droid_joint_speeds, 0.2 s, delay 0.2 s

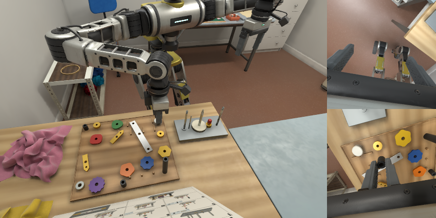R joints 101 67 -101 112 -87 87 -21, 401 -300 129, 0 -1 -100, 92 -40 0, 17. L joints 111 49 -87 116 111 -101 69, 362 178 256, 0 0 -100, 0 -100 0, 110. Torso joints 355. Base. Camera 741 -510 571, -59 40 -71, 54 84 2

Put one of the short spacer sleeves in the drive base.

[0.03, -0.69, 0.18, -0.25, 0.19, 0.08, 0.44, 1.00, 0.00, 0.00, 0.00, 0.00, 0.00, 0.00, 0.00, 0.00, 0.001, 0.000, 0.000, 0.00]
